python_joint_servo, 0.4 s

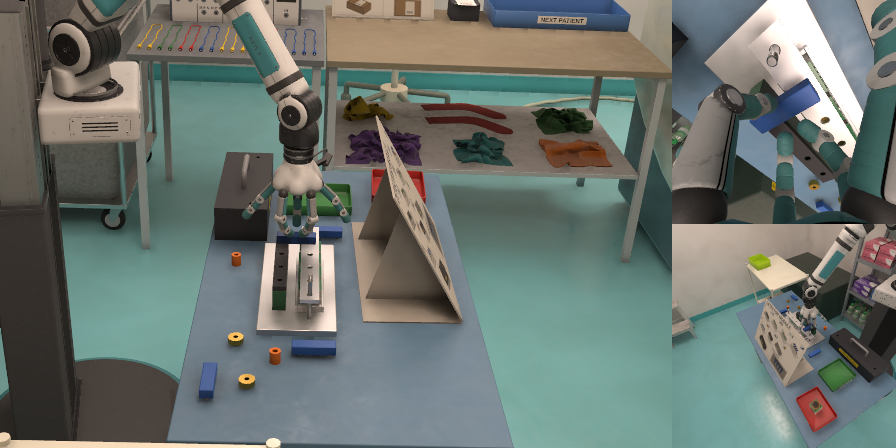R joints 35 37 109 0 35 64, 471 -293 924, 0 0 -100, -17 -99 0, 31, tips 0 -24 146, 101 -33 138, 13 19 146, -13 19 146, -104 -34 137. Torso joints 760. Base. Camera 204 -1991 1802, 18 87 -45, 98 -18 4
arm.servo_j([0.620, 0.642, 1.895, -0.003, 0.606, 1.123])
arm.gripper.move(0.031)
arm.move_thumb(0.000, -0.024, 0.146)
arm.move_index(0.101, -0.033, 0.138)
arm.move_middle(0.013, 0.019, 0.146)
arm.move_ring(-0.013, 0.019, 0.146)
arm.move_little(-0.104, -0.034, 0.137)
torso.move(0.760)
base.move(0.000, 0.000, 0.000)

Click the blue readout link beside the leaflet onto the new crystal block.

arm.servo_j([0.544, 0.511, 1.991, -0.003, 0.641, 1.199])
arm.gripper.move(0.033)
arm.move_thumb(0.000, -0.025, 0.147)
arm.move_index(0.112, -0.037, 0.130)
arm.move_middle(0.014, 0.019, 0.146)
arm.move_ring(-0.014, 0.020, 0.146)
arm.move_little(-0.112, -0.036, 0.130)
